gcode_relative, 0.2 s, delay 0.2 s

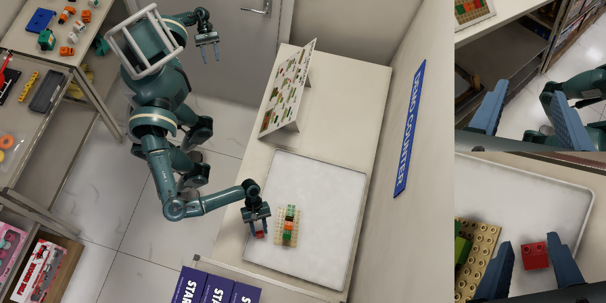R 467 -531 65, 20 -63 -75, -95 -32 1, 37. L 220 249 144, 23 -85 -47, -97 -26 0, 46. Base. Camera 437 -902 1741, -7 39 -92, 100 5 -5

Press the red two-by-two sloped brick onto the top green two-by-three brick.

G4 P0
